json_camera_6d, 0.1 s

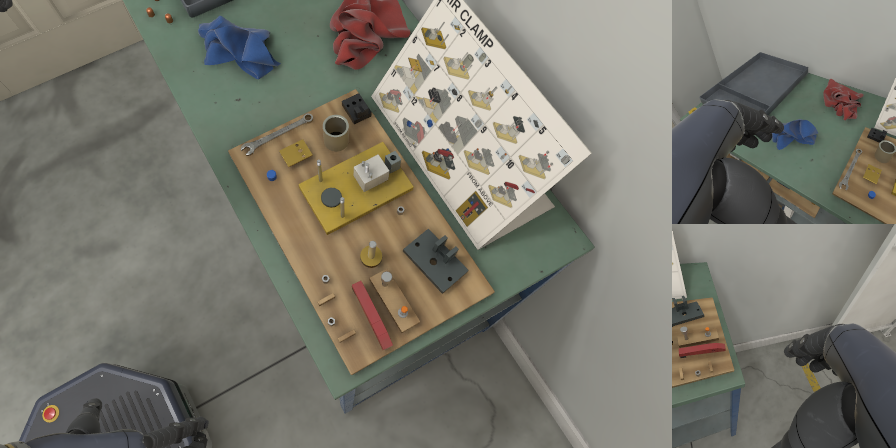R -205 209 588, 6 -1 100, 98 20 -5, 96, tips 15 -12 123, 21 106 124, 4 106 125, -13 107 122, -28 104 102. L -448 -236 695, 57 37 74, -18 93 -33, 96, tips 15 12 123, 21 -106 124, 4 -106 125, -13 -107 122, -28 -104 102. Base. Camera 1049, -2 -37 -93
{"right": {"position": [-0.205, 0.209, 0.588], "rotation": [0.196, -0.980, -0.024, 0.979, 0.197, -0.051], "gripper": 0.096, "thumb": [0.015, -0.012, 0.123], "index": [0.021, 0.106, 0.124], "middle": [0.004, 0.106, 0.125], "ring": [-0.013, 0.107, 0.122], "little": [-0.028, 0.104, 0.102]}, "left": {"position": [-0.448, -0.236, 0.695], "rotation": [0.804, -0.050, -0.593, -0.182, 0.928, -0.326], "gripper": 0.096, "thumb": [0.015, 0.012, 0.123], "index": [0.021, -0.106, 0.124], "middle": [0.004, -0.106, 0.125], "ring": [-0.013, -0.107, 0.122], "little": [-0.028, -0.104, 0.102]}, "base": [0.000, 0.000, 0.000]}

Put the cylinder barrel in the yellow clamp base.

{"right": {"position": [-0.205, 0.210, 0.588], "rotation": [0.196, -0.980, -0.025, 0.979, 0.197, -0.051], "gripper": 0.096, "thumb": [0.015, -0.012, 0.123], "index": [0.021, 0.106, 0.124], "middle": [0.004, 0.106, 0.125], "ring": [-0.013, 0.107, 0.122], "little": [-0.028, 0.104, 0.102]}, "left": {"position": [-0.448, -0.235, 0.694], "rotation": [0.804, -0.050, -0.593, -0.182, 0.928, -0.325], "gripper": 0.096, "thumb": [0.015, 0.012, 0.123], "index": [0.021, -0.106, 0.124], "middle": [0.004, -0.106, 0.125], "ring": [-0.013, -0.107, 0.122], "little": [-0.028, -0.104, 0.102]}, "base": [0.012, 0.003, -0.002]}
